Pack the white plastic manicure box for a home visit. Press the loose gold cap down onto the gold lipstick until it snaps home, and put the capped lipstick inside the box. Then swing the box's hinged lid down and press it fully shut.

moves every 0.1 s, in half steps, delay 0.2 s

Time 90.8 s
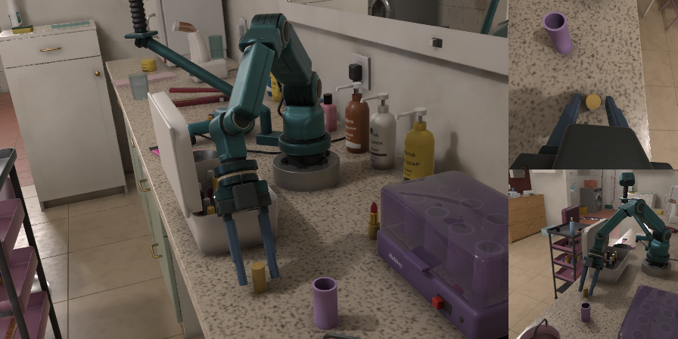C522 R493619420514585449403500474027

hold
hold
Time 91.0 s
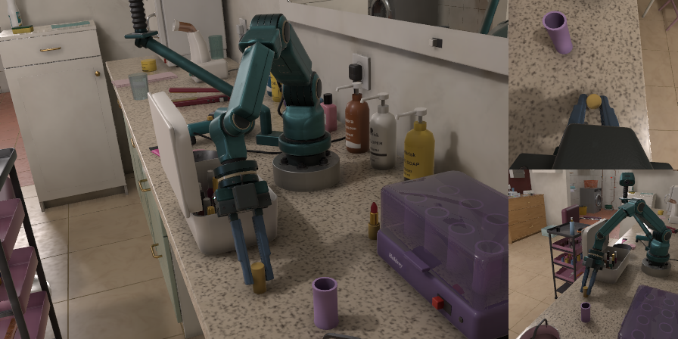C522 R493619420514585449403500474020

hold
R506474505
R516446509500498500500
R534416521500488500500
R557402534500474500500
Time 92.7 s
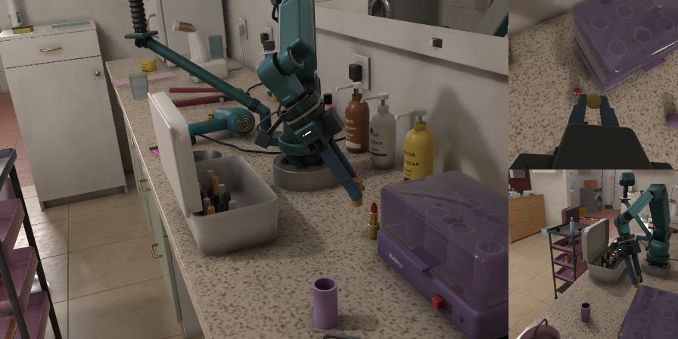C522 R539599450552585490482500402020

R513500510
hold
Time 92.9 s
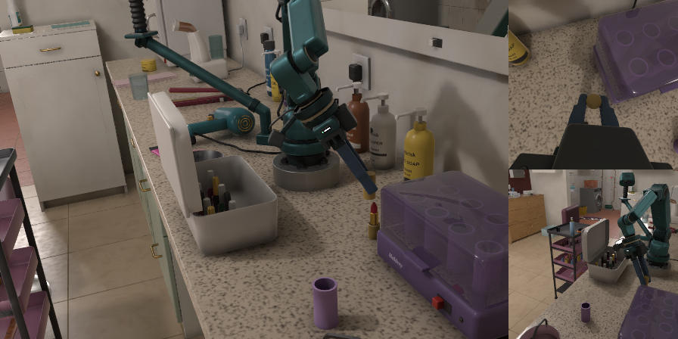C522 R543598453553585497493500400020

R502500501500498500500
hold
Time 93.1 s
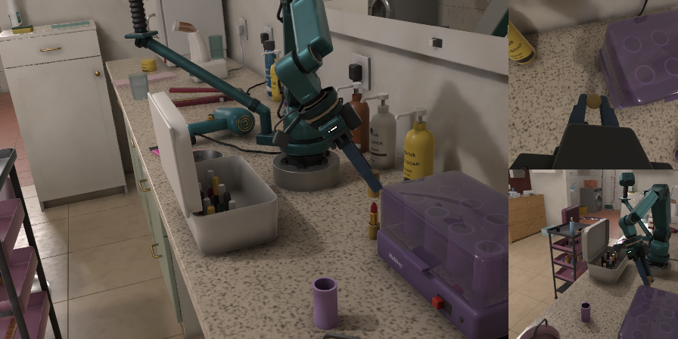C522 R544598454553585498496500400020

hold
R500510500
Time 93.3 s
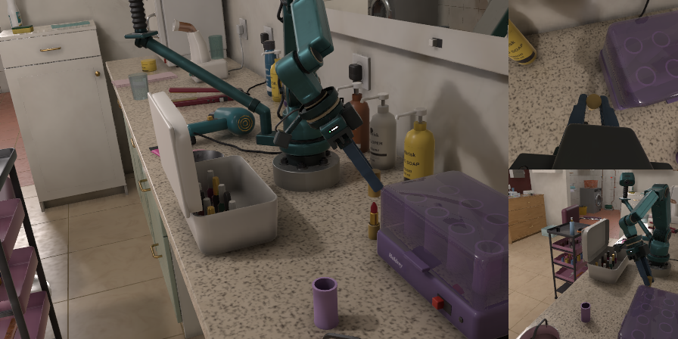C522 R544598454553585498496500400020

R498522499
R498534499
R498538499
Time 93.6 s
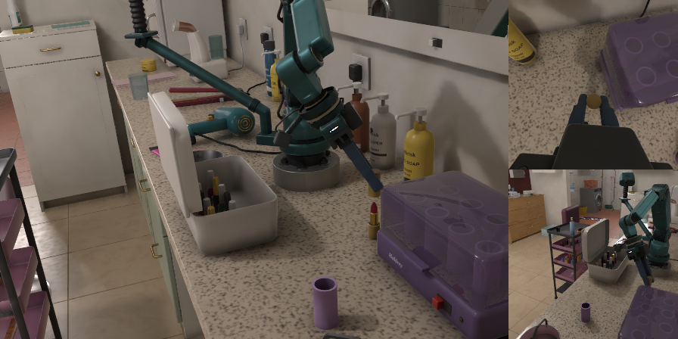C522 R544599454553585498497500400020

R500536500
R500530500
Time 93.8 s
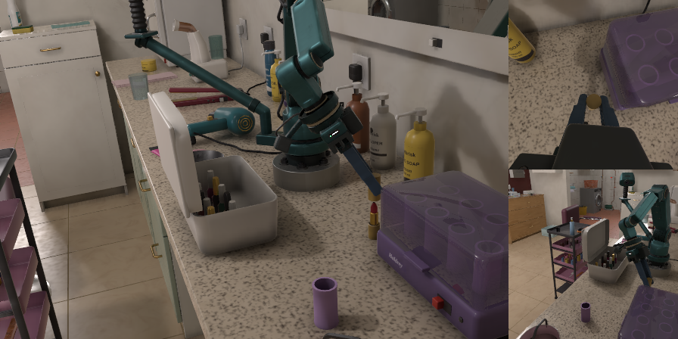C522 R544602454553585499497500400020

R500524500
R500516500
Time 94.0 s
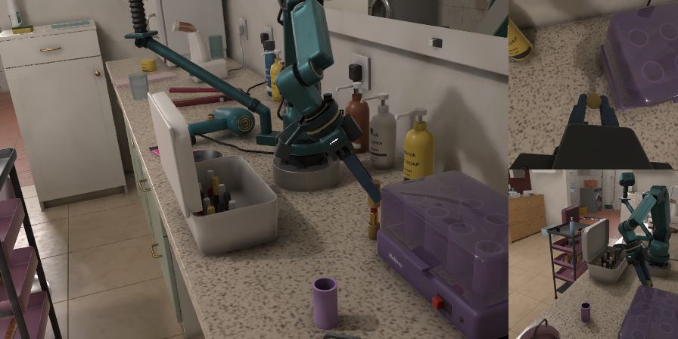C522 R544605454553585498496500400020

R500510500
hold
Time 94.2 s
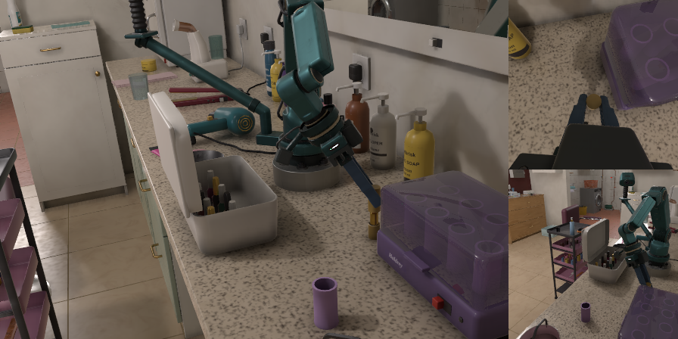C522 R544606454553585498496500400020

hold
hold
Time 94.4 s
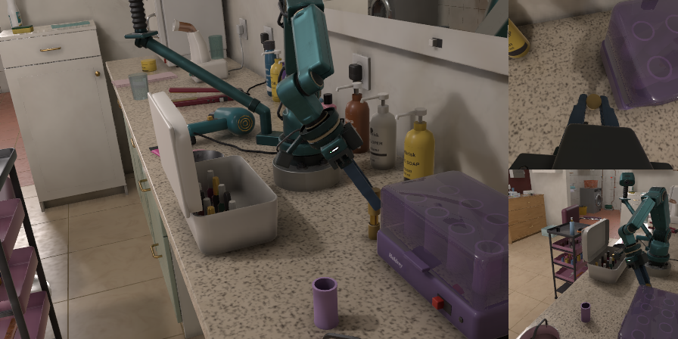C522 R544607454553585498496500400020

R500512500
R500524500
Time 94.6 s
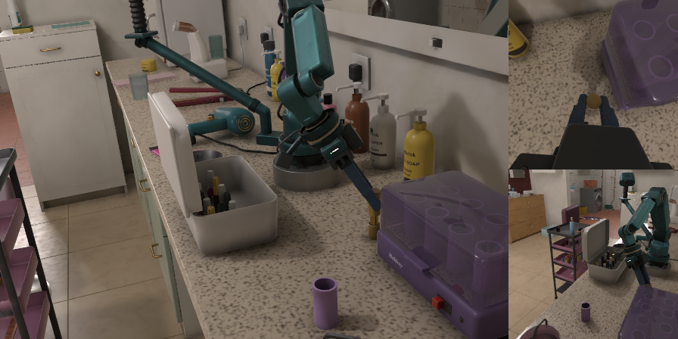C522 R544607454553585498496500400020

R500530500
R500528500
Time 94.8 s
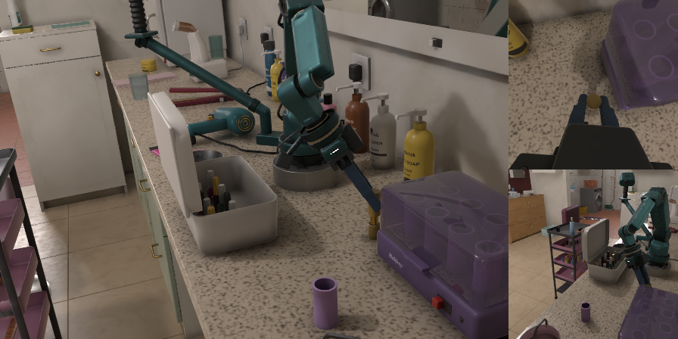C522 R544609454553585499497500400020

R500522500
R498516499
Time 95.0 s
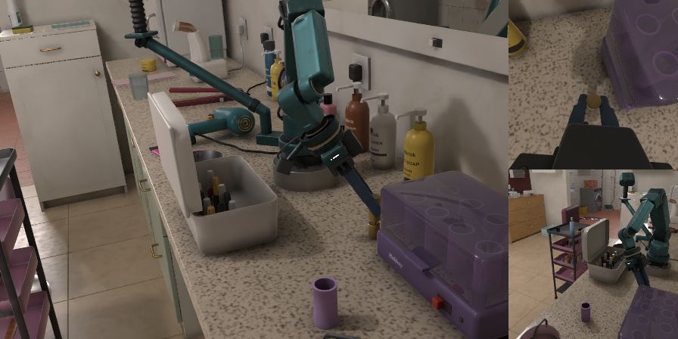C522 R544611454553585499497500400020

hold
R500510500
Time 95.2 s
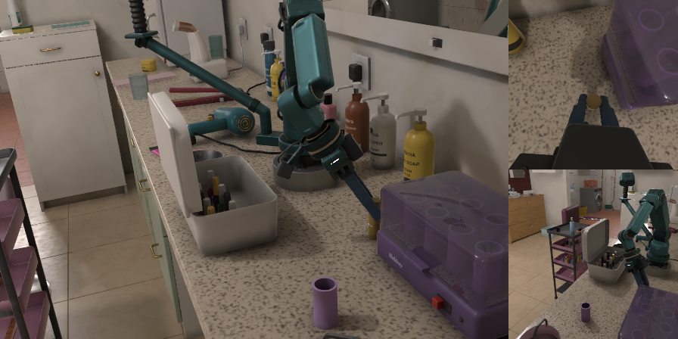C522 R544612454553585498496500400020

hold
R500510500499500502500
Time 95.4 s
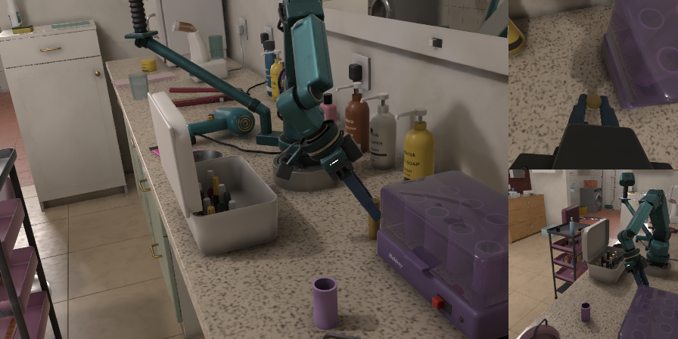C522 R544612454554584498496500400020

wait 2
R497482500
R492452501
R482410504499504502500
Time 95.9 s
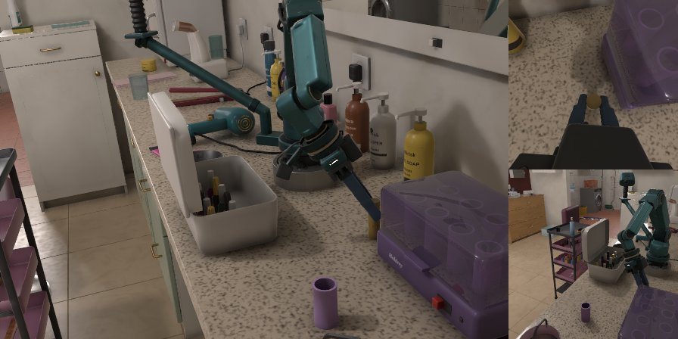C522 R544612454554584498496500400020

R471382505500510500500
R444380510500528500500
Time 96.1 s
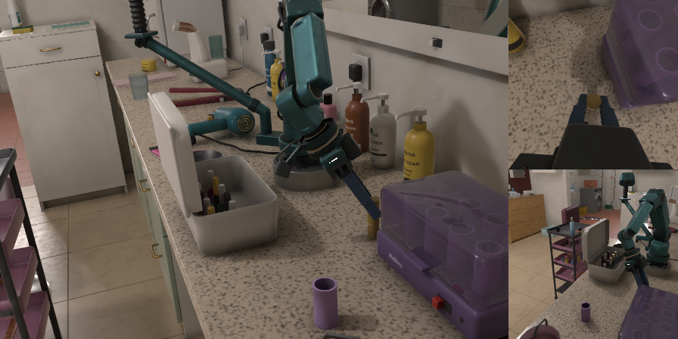C522 R544608454553585498496500400020

R416394514501548498500
R391426517501570498500
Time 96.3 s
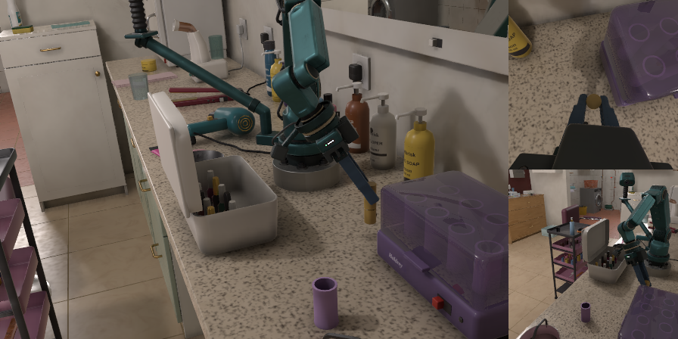C522 R541599454553585496494499400020

R374458520501586498500
R364482519502596501500
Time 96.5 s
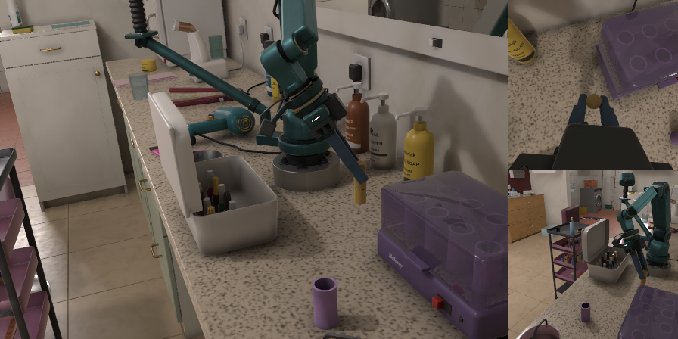C522 R535591455552585489481499402020

R359496523502600501500
R356502523502602501500
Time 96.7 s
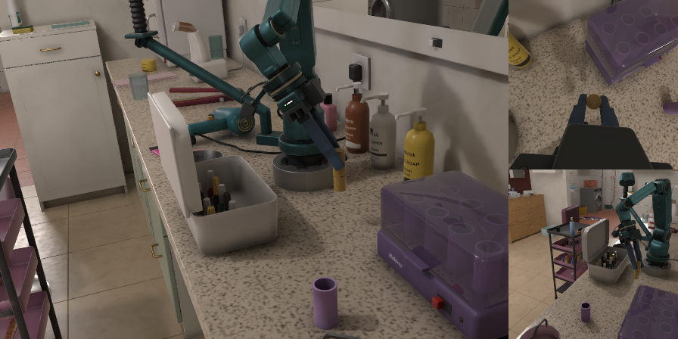C522 R525588457549584478459500409020

R358504525502598501500
R376504521502586501500
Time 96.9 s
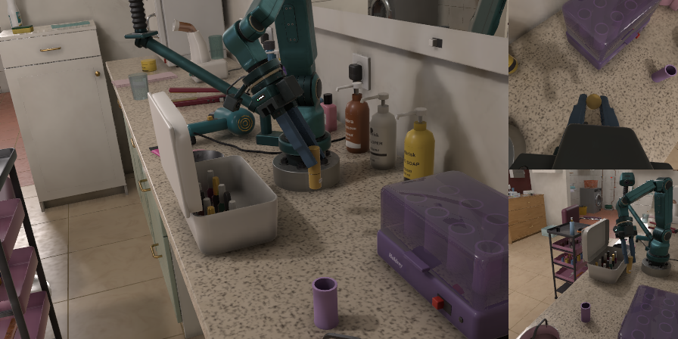C522 R512587459539584463431500427020

R398502518502570501500
R435502513502546501500
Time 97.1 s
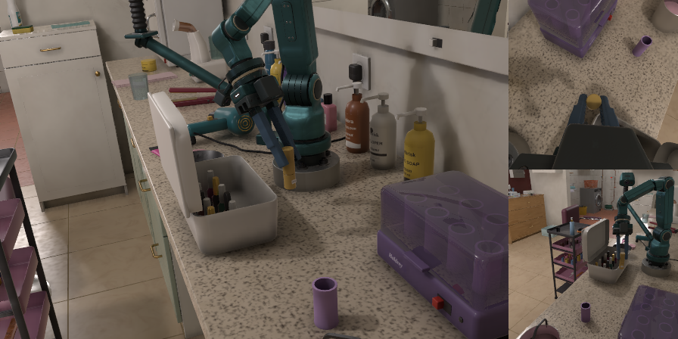C522 R501588460529585455416500446020

hold
R485500503
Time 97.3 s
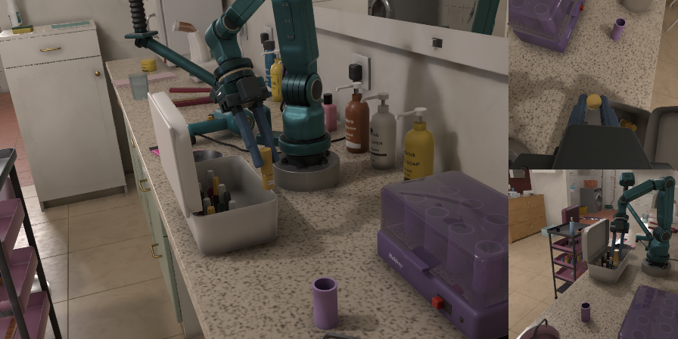C522 R495588462521585451408500460020

hold
hold
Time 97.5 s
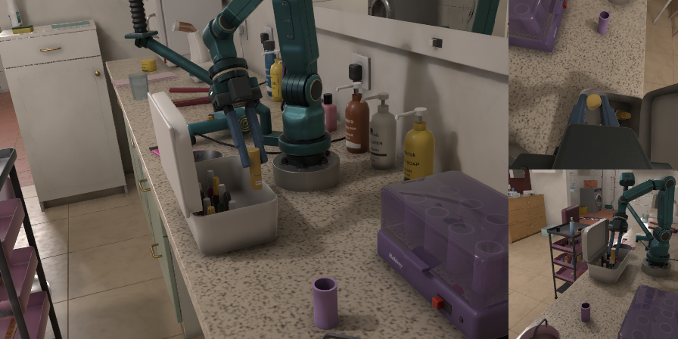C522 R493588462519585451407500464020

hold
R501526498
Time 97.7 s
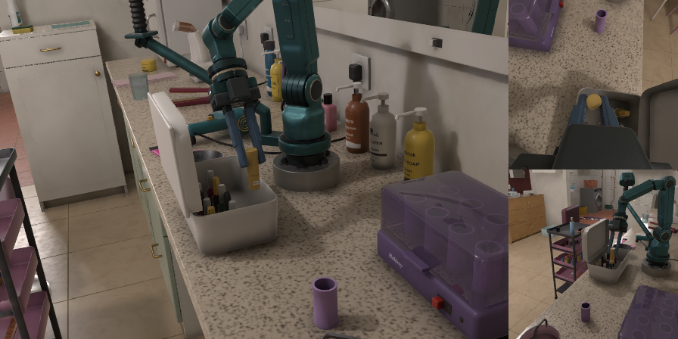C522 R493588462519585451407500464020

R500554497
R501584496
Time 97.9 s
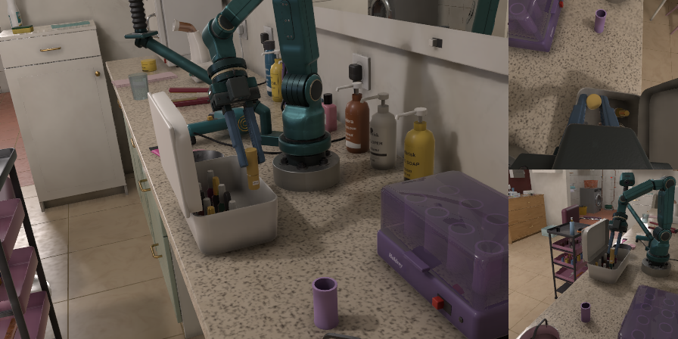C522 R493589462519585451407500464020

R500600497
R499596502
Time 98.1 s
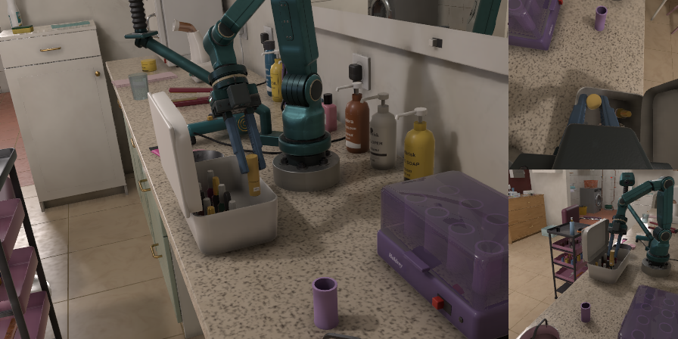C522 R493594462519585451407500464020

R499584504
R499562504
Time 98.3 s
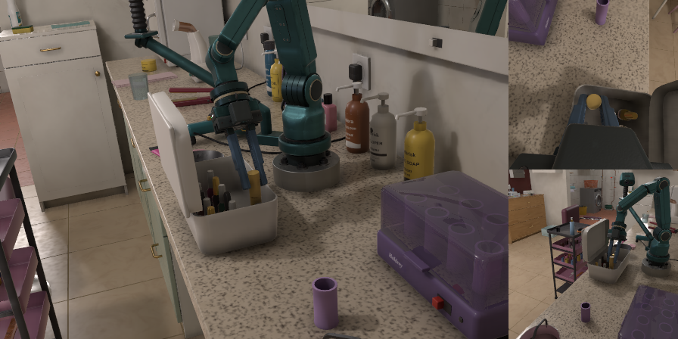C522 R493604461519585451407500464020

R500546503
hold
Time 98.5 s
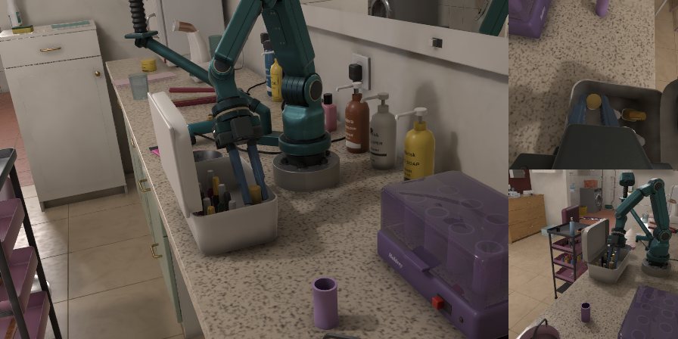C522 R493608462519585451407500464020

R500514500
hold
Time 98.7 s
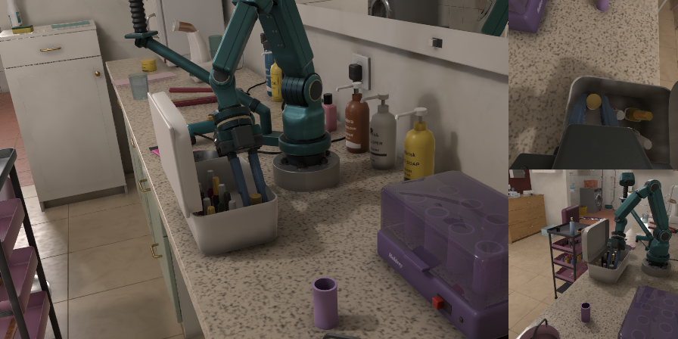C522 R493611462519585451407500464020

hold
hold
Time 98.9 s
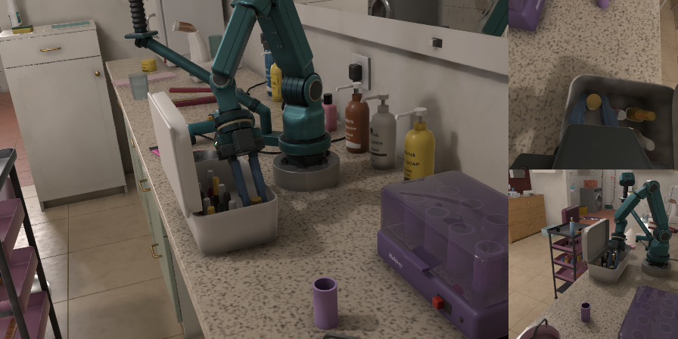C522 R493611462519585451407500464020

R500502500500500500510
R500502500500500500508
R500496500
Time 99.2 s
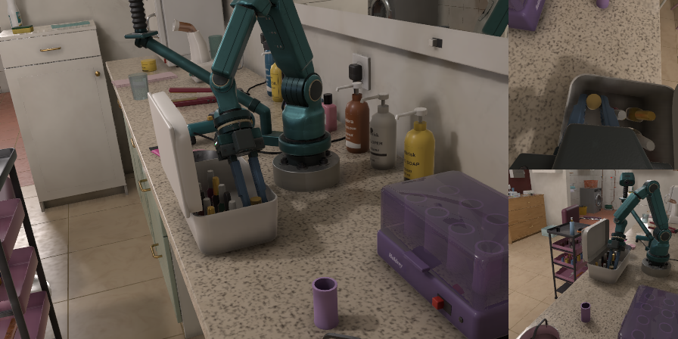C522 R493611462519585451407500464025

R500474500
R500446500
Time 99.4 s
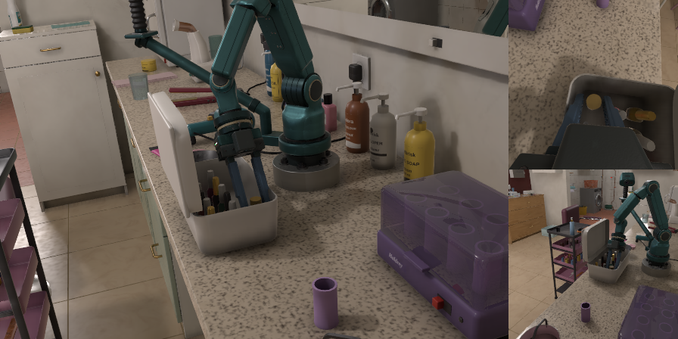C522 R493611462519585451407500464028

R497412498499500502500
R492386497496502505506
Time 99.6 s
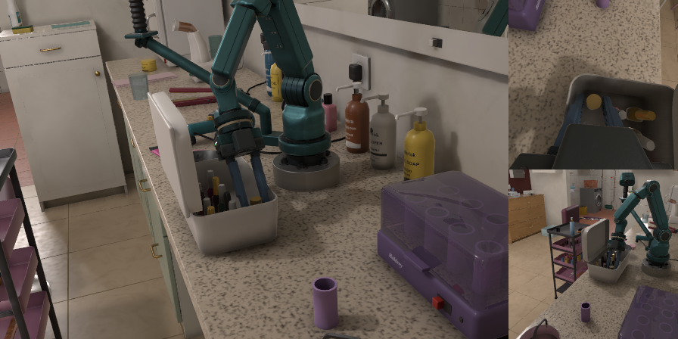C522 R493609462519585451407500464028

R482372494493504515500
R469366491492508527512
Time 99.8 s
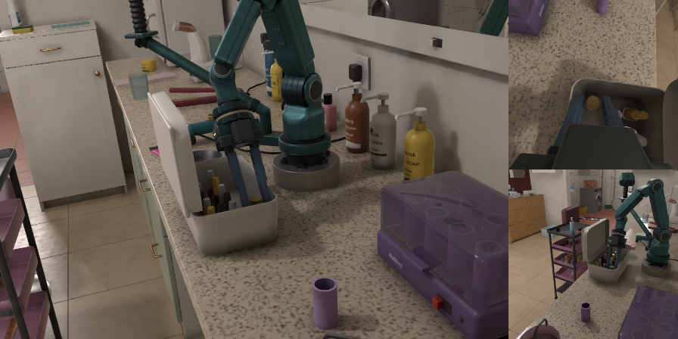C522 R493603462519585450407500464028

R457364487492510540500
R448364485494512548507
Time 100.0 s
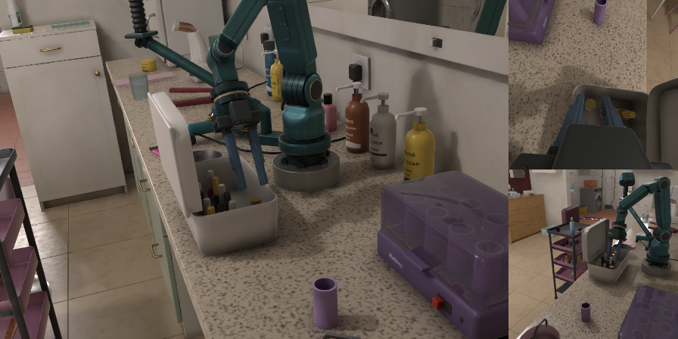C522 R492593461515585449406495465028

R442364483497512553500
R437366484501512554504
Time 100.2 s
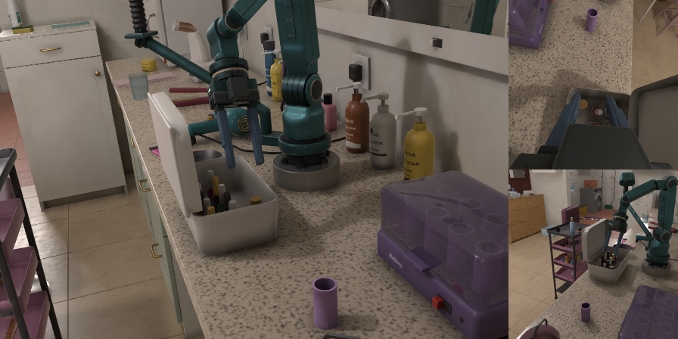C522 R488582460505585447407485468046

R425378480508512552500
R413398479510512546500
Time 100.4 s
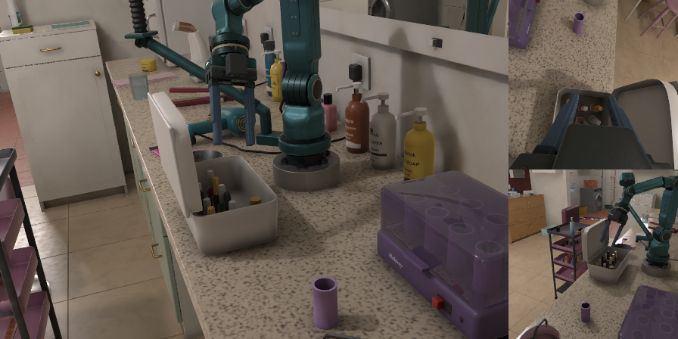C522 R484572459491585447409472470050

R416434478510510533500
R427468480
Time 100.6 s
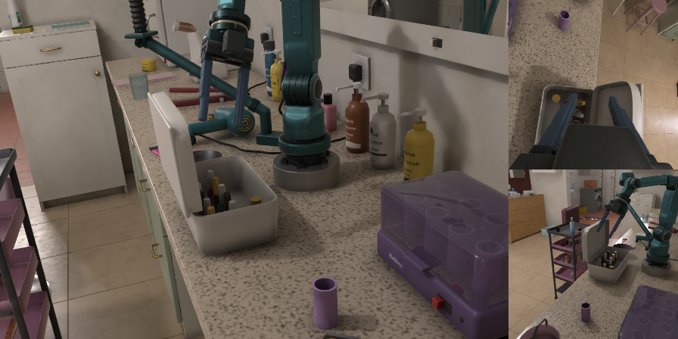C522 R478563458478584450413460472050

R448492485
R467500490
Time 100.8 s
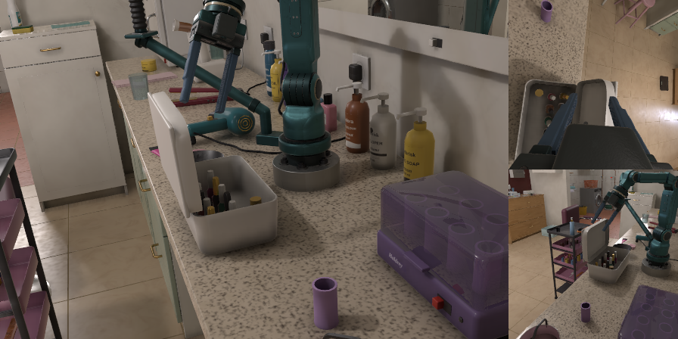C522 R470557456469583453416453473050

hold
hold
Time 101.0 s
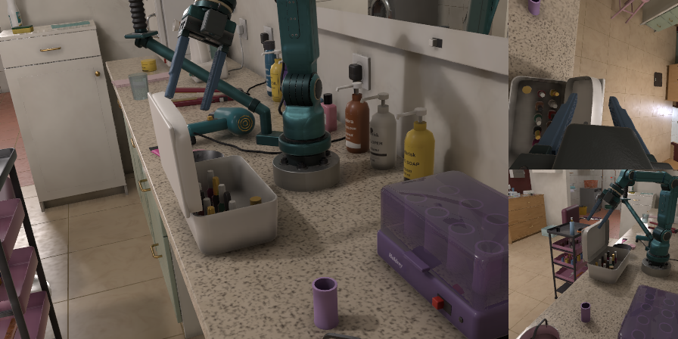C522 R468557455468583454416452473050

hold
hold
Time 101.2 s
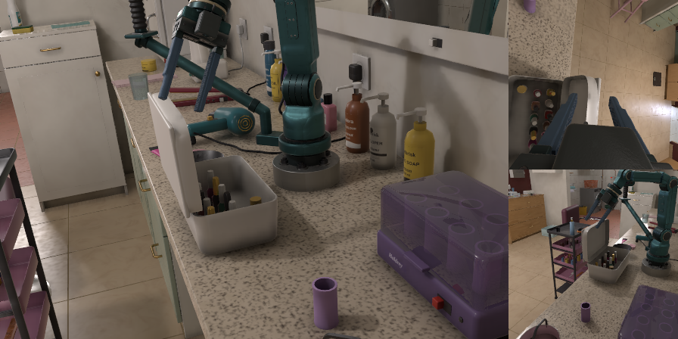C522 R466557455467582454416452473050

R490522497
R479544494
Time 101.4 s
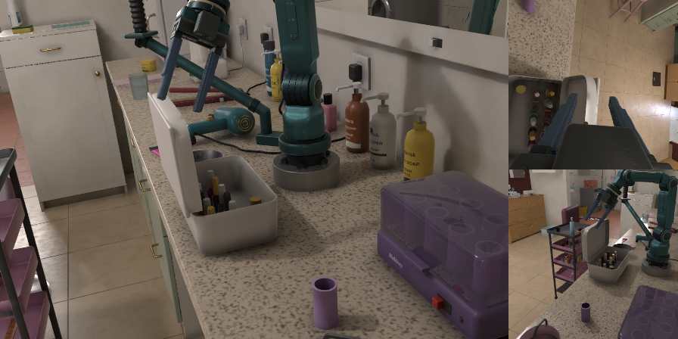C522 R466557455467582454416452473050

R469564491
R470568493502502501500
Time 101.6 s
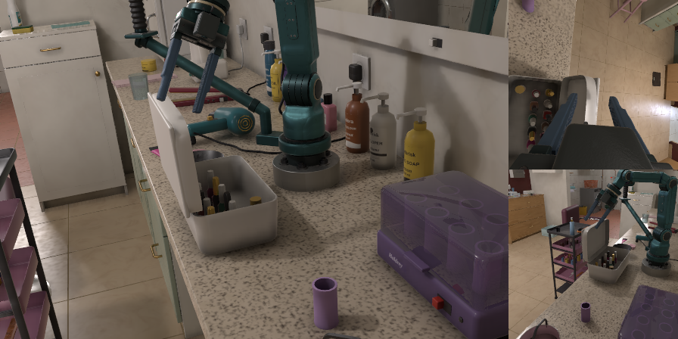C522 R465560454467582454416452473050

R500552507506504505500
R537532524513508510500
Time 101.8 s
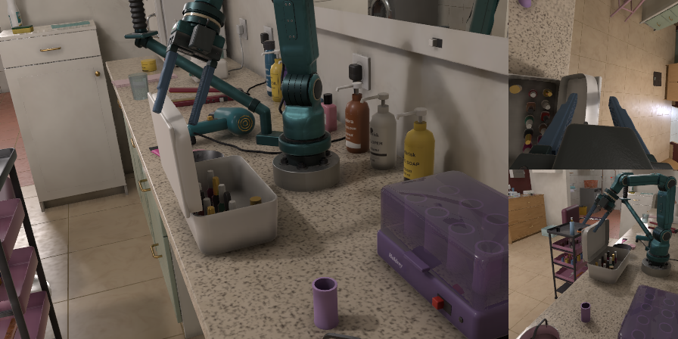C522 R463565453467582454416452474050

R574518539517512513500
R593520546522516517504
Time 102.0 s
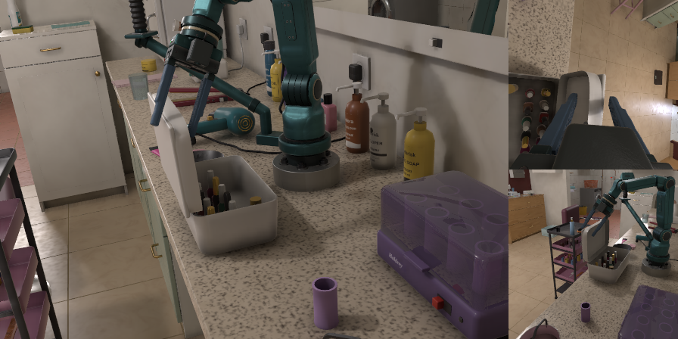C522 R464568455465583456417451474050

R599532548524518518500
R597546544525520519511
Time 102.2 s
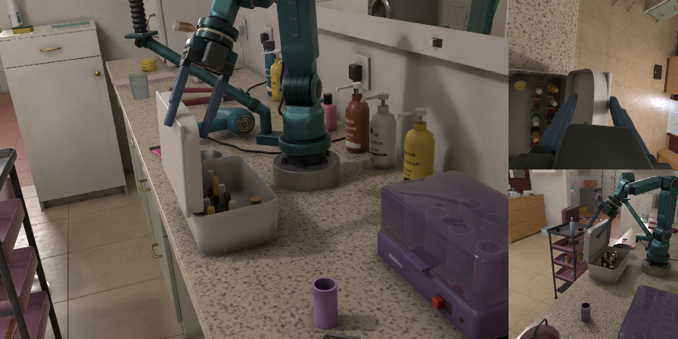C522 R473570459459584465418449474054

R588558540527522521500
R580568534527522521500
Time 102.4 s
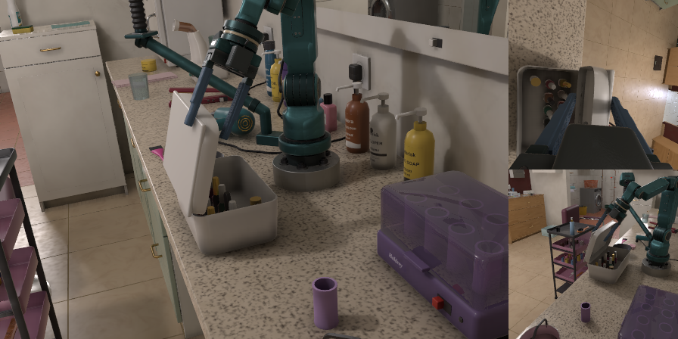C522 R478573462454584471419447474062

R571572529526522522500
R560574523524520518500
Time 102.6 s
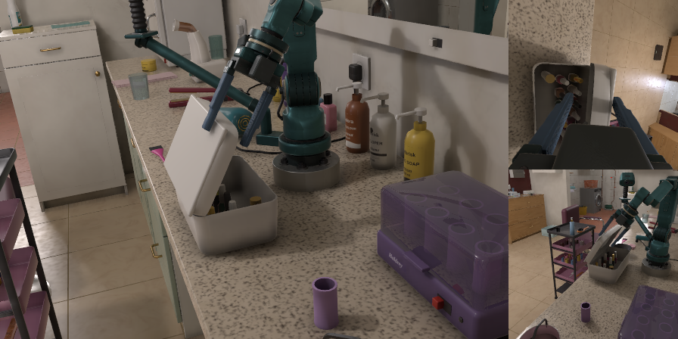C522 R485578464448583480421444475062

R547572518521518516500
R535570514517514511500
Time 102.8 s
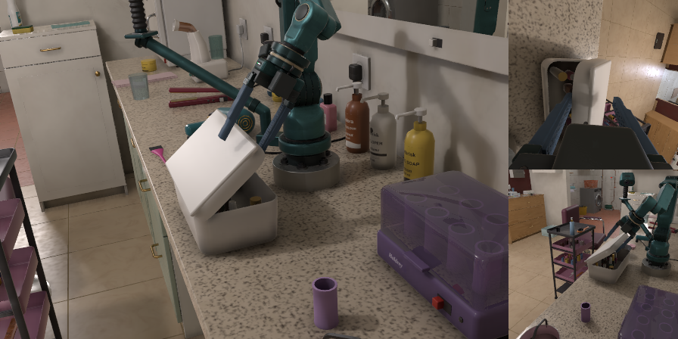C522 R490583466442580488423441476062

R523564510512510507500
R514558505
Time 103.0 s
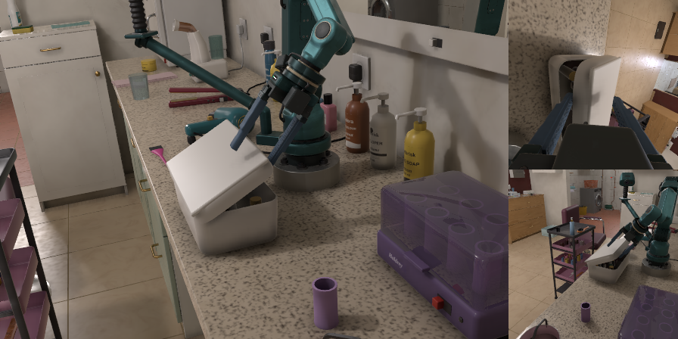C522 R493589467438578495425439476062

R508550503
R504544501
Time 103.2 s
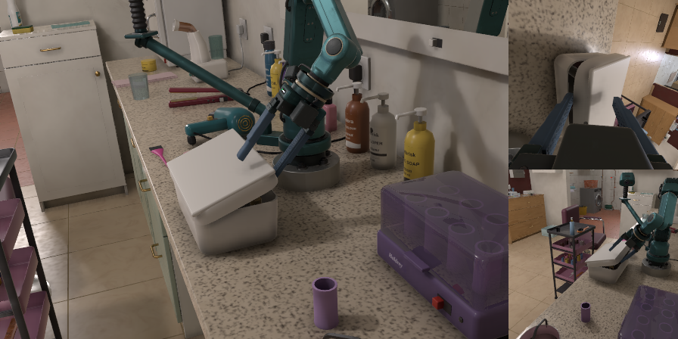C522 R494593468437578498425438476062

R502538501
R500532500
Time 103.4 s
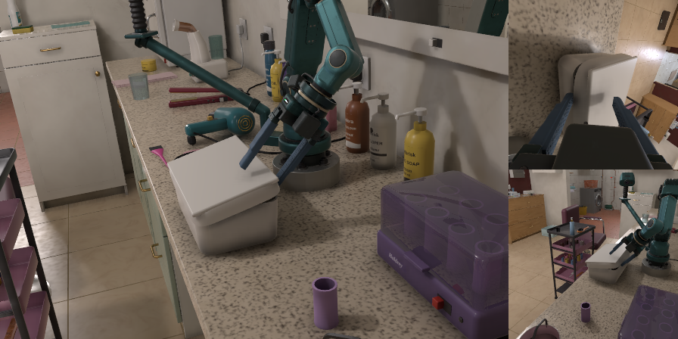C522 R495597468437577499425438476062

R500526500
R500520500
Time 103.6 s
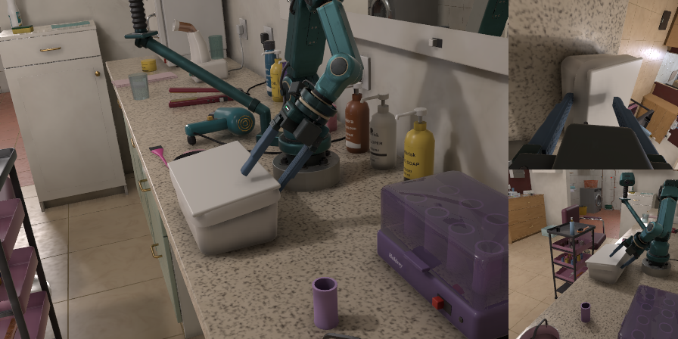C522 R495600468437578499425438476063

R498516499
R497512500
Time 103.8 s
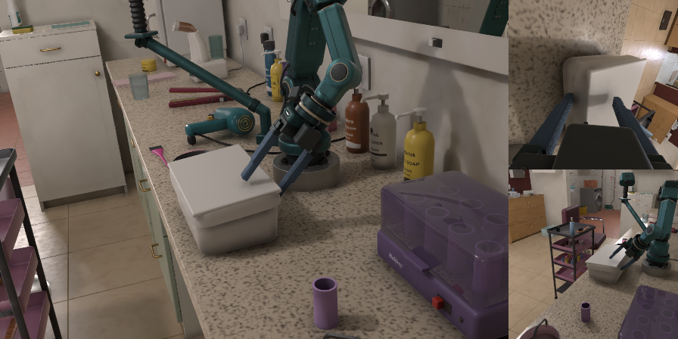C522 R495602468437578499425439476062

R497510500
hold
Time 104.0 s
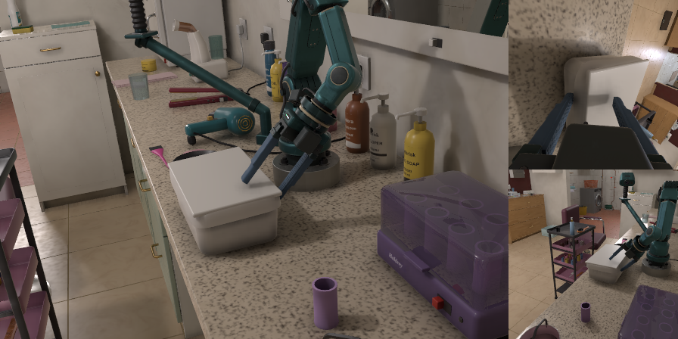C522 R495603468437578499425439476063

R498506499
R500506500
